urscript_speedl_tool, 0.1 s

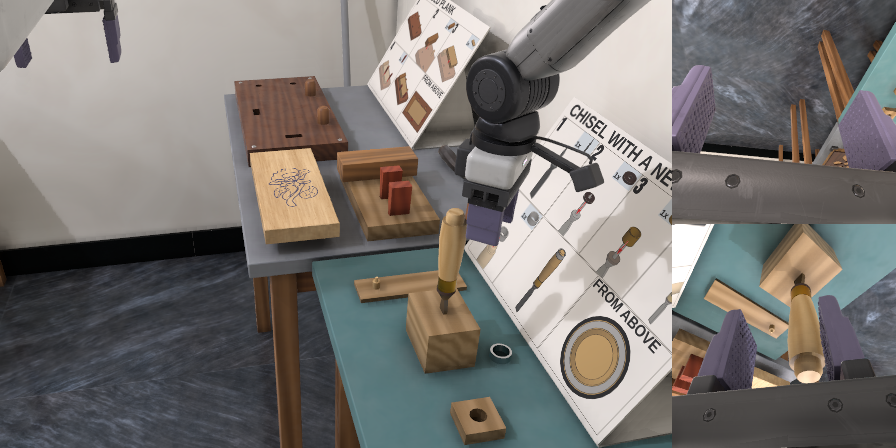R 189 410 668, 0 100 1, -48 0 -88, 48. L -320 236 772, 0 100 0, 98 0 19, 94. Camera 623, 0 53 85, 100 0 0

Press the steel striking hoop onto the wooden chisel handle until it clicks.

speedl(in_tool([0.094, -0.023, 0.195, 0.00, 0.00, 0.00]), a=5) # right
rq_move(124) # right
speedl(in_tool([0.000, -0.001, 0.000, 0.00, 0.00, 0.00]), a=5) # left
rq_move(0) # left
